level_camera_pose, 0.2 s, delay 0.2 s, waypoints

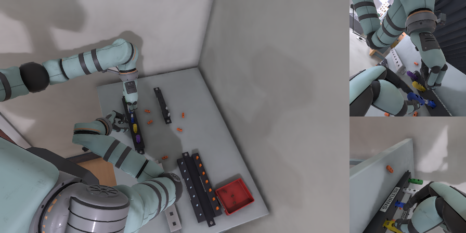R -113 806 453, 67 73 12, -17 0 99, 10, tips 12 23 104, 13 55 105, 6 36 62. L -96 754 500, -3 100 3, -36 -3 93, 5, tips 13 -27 104, 13 -51 105, 5 -38 53. Base. Camera 865, 7 85 53, 100 -9 0
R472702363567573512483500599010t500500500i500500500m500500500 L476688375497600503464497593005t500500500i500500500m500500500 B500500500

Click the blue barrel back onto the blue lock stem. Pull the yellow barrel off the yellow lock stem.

R472702361573567514482500598010m500501500 L477691373497600502464497593000t501493498i501507498
